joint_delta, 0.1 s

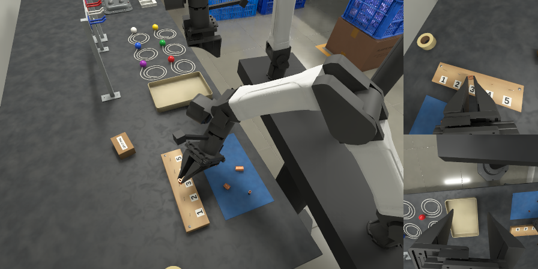R joints -3 8 90 86 90 0, 305 -314 204, -8 0 -100, 5 100 0, 75. L joints 46 43 86 41 129 -109, 490 56 68, 54 34 -77, 49 -87 -4, 12. Camera 513 358 634, -15 -60 -79, -97 23 1

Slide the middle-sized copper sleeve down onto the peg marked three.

L500500502489496497490
